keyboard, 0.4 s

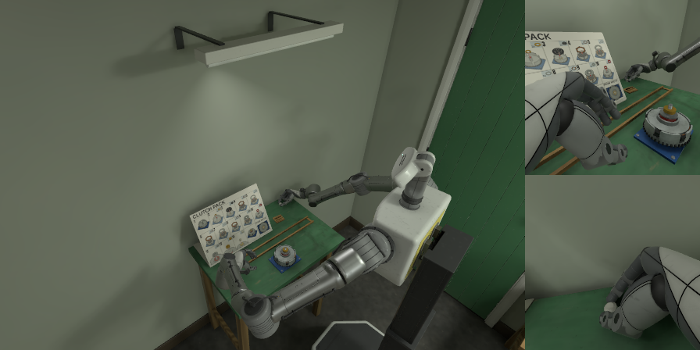R 106 1363 1491, -71 61 -36, -44 1 90, 5, tips 16 35 134, 17 65 135, 7 47 74, -11 44 65. L -52 1241 941, 58 75 32, 17 27 -95, 36, tips 14 -24 134, 26 -77 135, 7 -77 135, -11 -43 71. Camera 1377, -1 61 80, 100 1 0

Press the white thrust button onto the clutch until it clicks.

R> x5 thumb 0 -1 0 index 0 1 0 L> a22 s16 k3 q15 l6
